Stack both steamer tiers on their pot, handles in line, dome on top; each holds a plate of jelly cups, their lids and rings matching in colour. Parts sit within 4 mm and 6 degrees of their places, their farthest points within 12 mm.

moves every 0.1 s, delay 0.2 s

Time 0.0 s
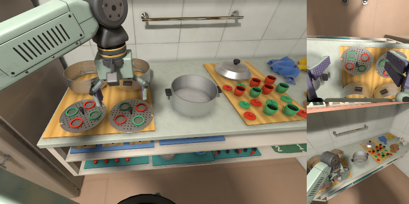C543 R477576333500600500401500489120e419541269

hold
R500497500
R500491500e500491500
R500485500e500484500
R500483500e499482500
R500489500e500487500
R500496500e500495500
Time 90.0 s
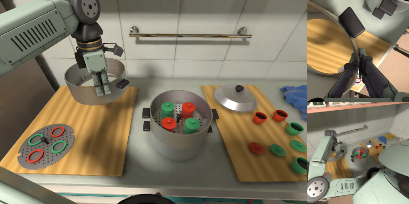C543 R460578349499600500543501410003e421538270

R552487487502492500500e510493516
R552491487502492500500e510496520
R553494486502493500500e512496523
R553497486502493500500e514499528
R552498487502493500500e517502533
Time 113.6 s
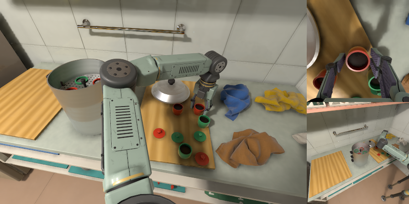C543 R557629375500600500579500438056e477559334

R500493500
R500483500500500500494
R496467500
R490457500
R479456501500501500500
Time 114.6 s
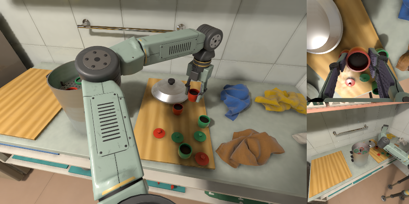C543 R543604376500600500577500437049e467548327

R454472502500502501500
R455473502499502500500
R454473502499502500500
R454472502500502501500
R455472502500502501500
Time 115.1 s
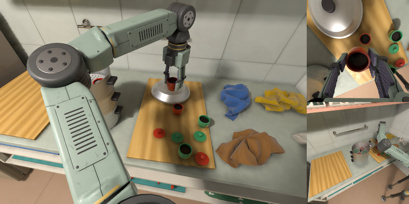C543 R519590377500600500575500434049e452542317

R455472502500502500500
R454473502500502500500
R454472502500502501500
R454473502500502501500
R454475502500502501500
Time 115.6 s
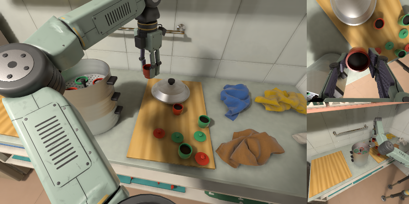C543 R494575378501600500572500431049e443539307

R450480502500502500500
R449485502500502500500
R448492502500502501500
R448498502500502501500
R451507501500502500500
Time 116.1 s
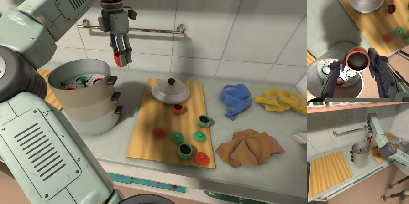C543 R468563379501600500569499428049e438536301

R455516502500502501500
R472528502
R487537501
R496533500
R499521500
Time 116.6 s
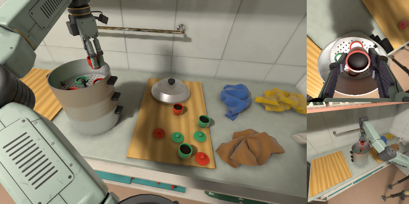C543 R444569380500600500567500426049e432541297

R501511499
R501503500
hold
R500499500
R500500500
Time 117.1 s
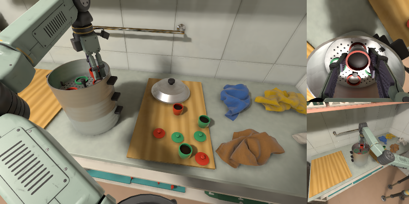C543 R443579380500600500567500426049e428546295

R500504500
R500508500
R499511500
R499511500
R500510500
R500508500500500499514
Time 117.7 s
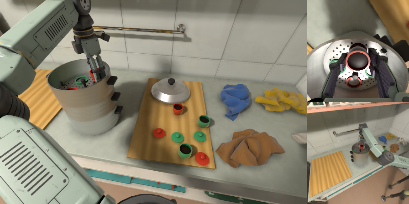C543 R443582380500600500567500426049e427547295

R500504500
hold
hold
hold
hold
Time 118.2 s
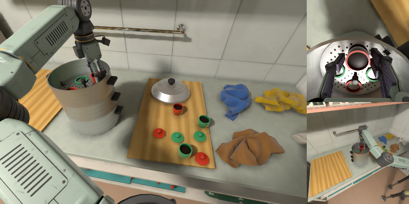C543 R443586380501600500567500426063e426549295

R500491500
R500481500
R502466500
R506457500
R520461499
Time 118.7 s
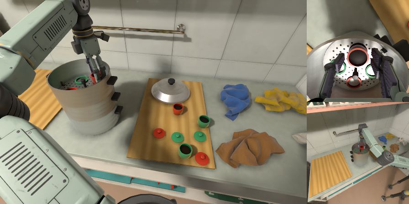C543 R443580380500600500567500426063e427547295

R536473498
R548488498
R554496498
R555502498
R555506498500500500500
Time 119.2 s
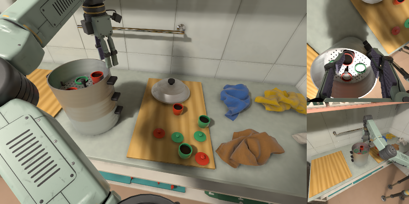C543 R459565379500600500567500426063e435539299

R549515498
R543524498
R541531498
R541535498
R541537498
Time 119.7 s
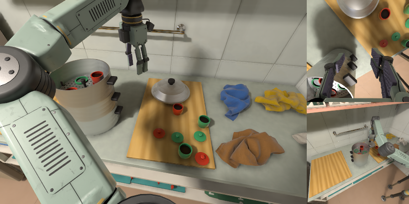C543 R486573378500600500567500426063e440539305

R542538498
R541537499
R542537498
R542537498
R541537498
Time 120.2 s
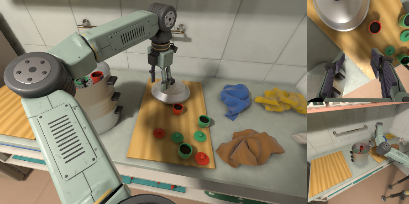C543 R509593377500600500567500426063e445545313

R539539498
R533538499
R522530499
R511521499
R503511500
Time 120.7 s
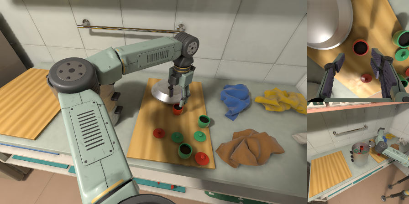C543 R529614376500600500567500426063e455553323

R501504500
R500500500
hold
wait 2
R499506500
R499512500
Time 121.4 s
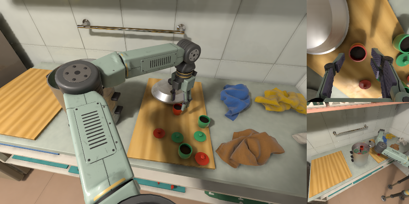C543 R531618376500600500567500426063e456556325

R499519500
R500521500
R500518500
R500512500500500500481
R500507500
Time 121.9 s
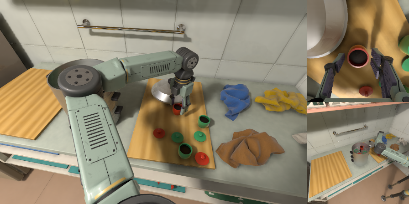C543 R531626376500600500567500426063e455559326

R500504500
hold
hold
hold
R500500499500500500494
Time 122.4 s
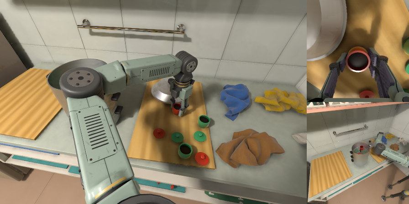C543 R530629376500600500567500426049e455561326

hold
R500500500
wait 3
R500492500
R498482500
R491468499
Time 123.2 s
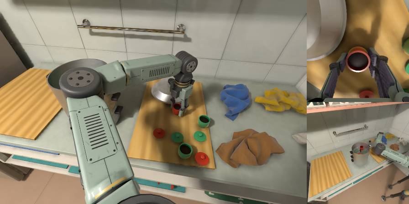C543 R530629376500600500567500426049e455561326

R483458498
R474454497e484483484
R467458496
R464460496
R463460496
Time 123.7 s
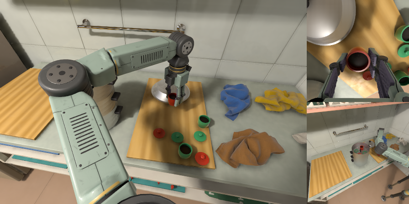C543 R522609375500600500567500426049e451553321

R462460496
R462461496
R462460496
R463460496
R463461496
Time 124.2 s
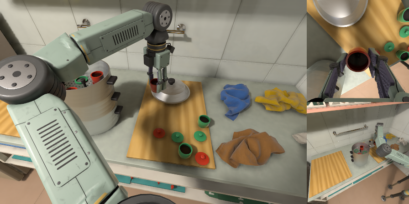C543 R501588372501600500567500426049e441545309

R462461496
R461462496
R461466496
R457477495
R452486495
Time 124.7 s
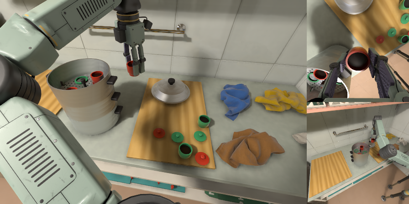C543 R481567370501600500567500426049e436538299

R449495494
R447498494
R447500494
R446500494
R446500494
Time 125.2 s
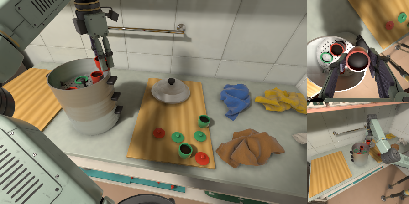C543 R454561367501600500567500426049e429537290

R446501494
R448507494
R453515495
R470527497
R486537499
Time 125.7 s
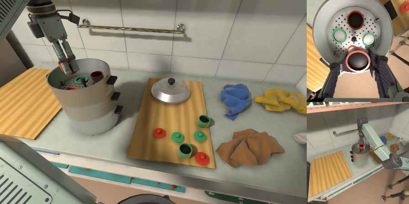C543 R425563364501600500567499426049e424541283

R496534500
R500523500
R501510500
hold
hold
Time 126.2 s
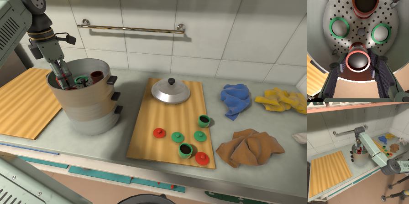C543 R419578363500600500567500426049e419549279

R500504500
R500509500e499498495
R499513500e499497494
R500512499e499498494
R500511500e498502496
R500508500500500500514e498503498
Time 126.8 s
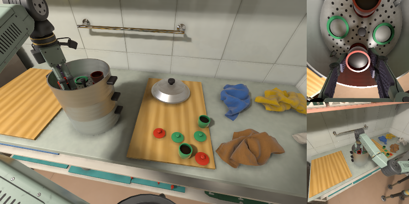C543 R419582363500600500567500426049e418549278

Re499501499
hold
R500500500
hold
hold
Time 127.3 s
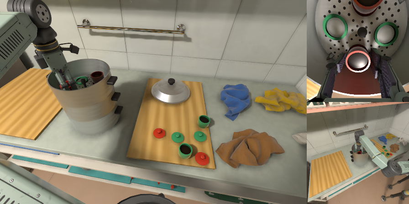C543 R419586363500600500567500426062e417550277

hold
hold
R500493500
R500483500
R501468500
R503458499
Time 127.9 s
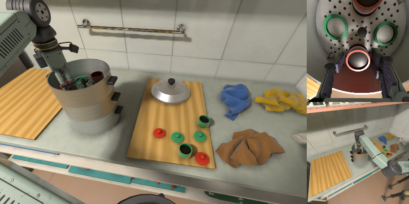C543 R419584363500600500567500426063e418549277

R514461495
R527471489
R539484485
R546494483
R549499481
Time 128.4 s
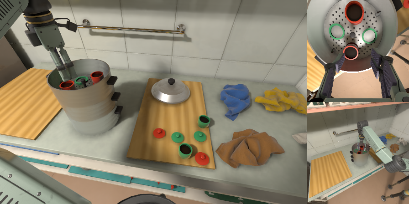C543 R427566360500600500567500426063e422540277

R549500481
R551501480
R551502481
R549506482
R549511482
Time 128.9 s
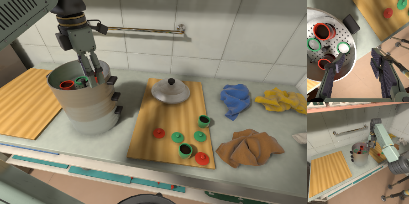C543 R453565350499600500567501426063e422536271

R547519482
R545525483e497512511
R543528484e496516515
R542530485
R541531484e501511518
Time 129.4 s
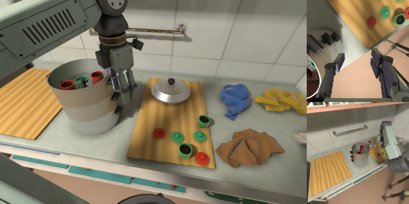C543 R478574340499600500567501426063e423536273

R541531484e501517525
R540530485e505511525
R541530485e508512529
R541530484e510517534
R542531484
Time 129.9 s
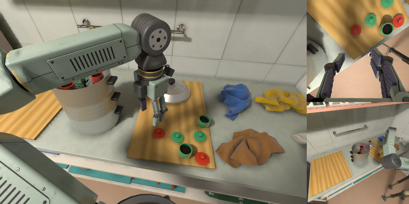C543 R501591332499600500567500426063e424542284

R540530485e518510534
R539529485e521517538
R538531486e523514536
R533531488
R521527491
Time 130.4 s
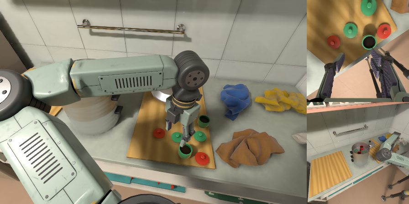C543 R523607323500600500567500426063e433549303

R510520496
R503509499
hold
hold
hold
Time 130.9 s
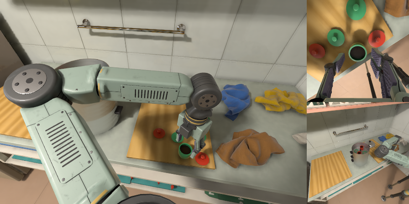C543 R531618320500600500567500426063e441551313

hold
hold
R500506501
R499513501
R499520500
R500522500
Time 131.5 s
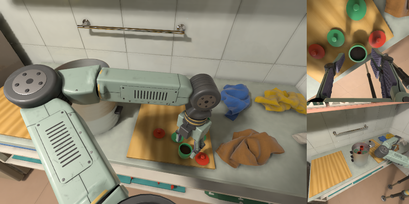C543 R531620320500600500567500426063e441552313

R500519500
R500512500500500500481
R500506500
R500503500
hold
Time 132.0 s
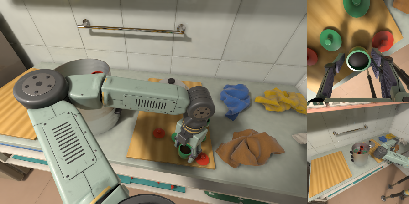C543 R531629320500600500567500426061e441555314

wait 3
R500500500500500500494
hold
hold
R500493500
R499483500
R493470503500497500500
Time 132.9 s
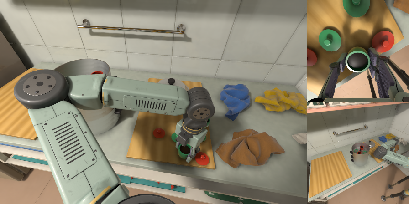C543 R530629320500600500567500426049e441556314

R485460507500493500500
R475460511500488500500
R468463514500485501500
R464466515500483501500e478493469
R462466516500482500500e480494468
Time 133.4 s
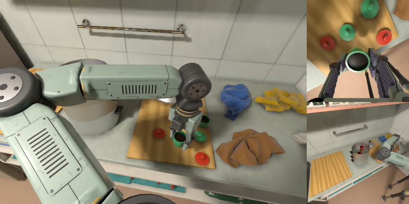C543 R522611324500600500576500435049e435549306

R462467516500482500500
R462467517500482501500
R463468517500482501500
R462467517500482501500
R461466516500482500500
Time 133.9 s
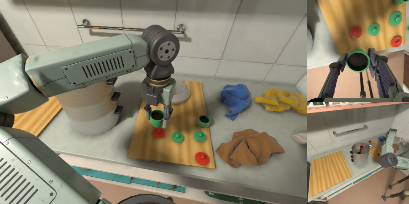C543 R502593333500600500593500463049e425545289

R462467516500482500500
R462467517500482501500
R462468517500482501500
R462469516500483501500
R461471517500482501500
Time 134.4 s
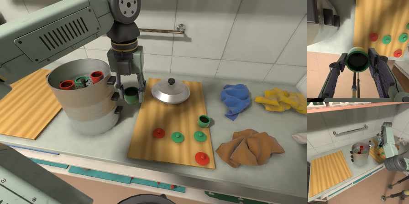C543 R481574342501600500600499497049e423538277

R458477519500482501500
R456484520500482501500
R454492520501482500500
R452498520501482501500
R454508520500483501500
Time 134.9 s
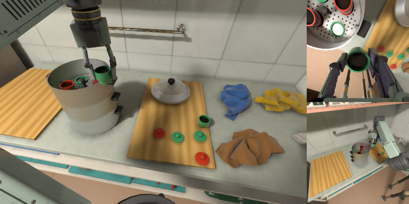C543 R459562351500600499595500530049e425533274

R462517517500486501500
R475530512501491501500
R488537506501496501500
R497533502
R500523500
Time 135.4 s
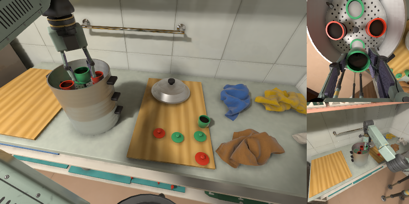C543 R439571360500600500585500553049e423536276

R501512500
hold
hold
hold
R500504500
R500508499
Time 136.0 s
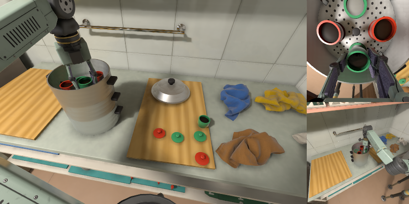C543 R439579360500600500585500553049e421541274

R500511499
R500512500
R500511500
R500508500500500500514
R500504500
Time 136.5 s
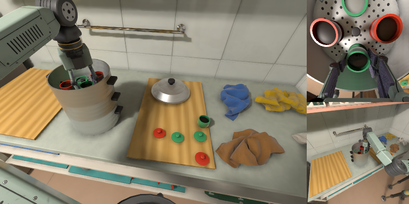C543 R439584360500600500585500553049e419542274

hold
hold
hold
hold
R500491500
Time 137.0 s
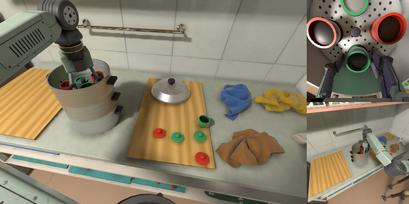C543 R439586360500600500585500553063e419543274

R500481500
R501467500
R505457500
R520460499
R535472499
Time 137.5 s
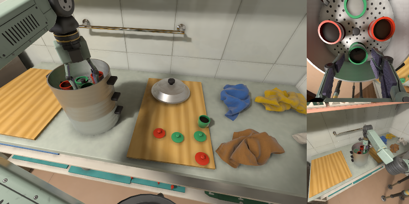C543 R439575360500600500585500553063e421540274

R546487499
R553496499e509495514
R557501498e506506521
R557504498e507506523
R554511499
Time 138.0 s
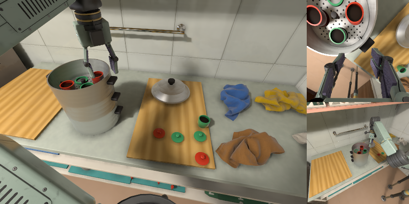C543 R461565359499600500585500553063e427532279

R551518499
R550524499e507514526
R550527499e507519530
R549528499
R548527498
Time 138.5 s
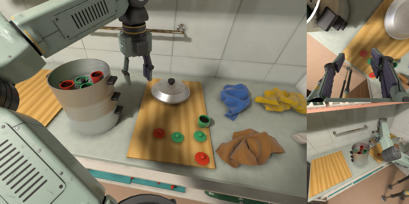C543 R490574358499600500585501553063e432535292

R549528498e516513529
R547528499e517521533
R548528499e521517531
R548527499
R549528499
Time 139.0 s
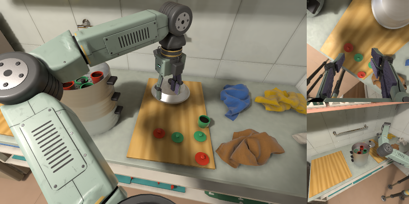C543 R516589357499600500585501553063e441542307

R548528499
R547527499
R548528499
R544529499
R540530499
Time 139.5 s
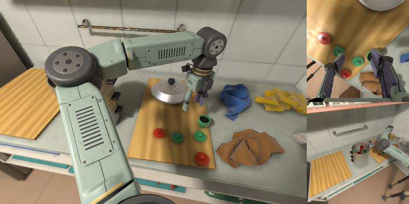C543 R543604356499600500585501553063e457546322

R527526499
R513520500
R504510501
hold
hold
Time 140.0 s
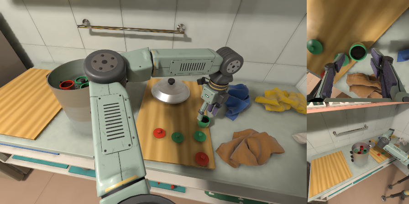C543 R558618356499600500585501553063e471551330

R499500500
hold
hold
R499501501
hold
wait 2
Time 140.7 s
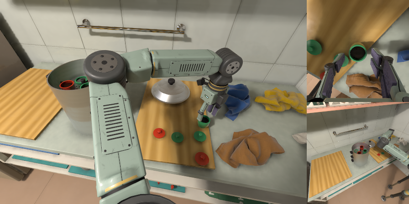C543 R557618356500600500585500553063e471552330

R500506499
R500512499
R501518499
R501521500
R500519500
